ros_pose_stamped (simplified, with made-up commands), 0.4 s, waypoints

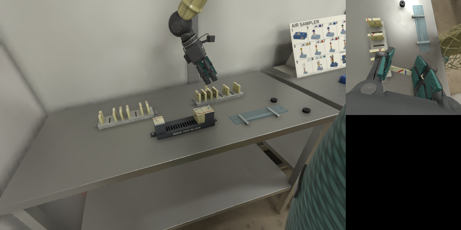R 576 -347 164, -41 -24 -88, -52 85 1, 51. Base. Camera 232 259 457, 57 -59 -57, -76 -64 -10
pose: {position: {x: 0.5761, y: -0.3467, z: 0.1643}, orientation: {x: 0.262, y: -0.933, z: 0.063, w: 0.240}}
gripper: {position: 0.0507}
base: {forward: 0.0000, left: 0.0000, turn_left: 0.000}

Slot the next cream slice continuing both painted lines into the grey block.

pose: {position: {x: 0.5764, y: -0.3176, z: 0.1650}, orientation: {x: 0.592, y: -0.767, z: 0.149, w: 0.197}}
gripper: {position: 0.0410}
base: {forward: 0.0002, left: 0.0000, turn_left: 0.000}
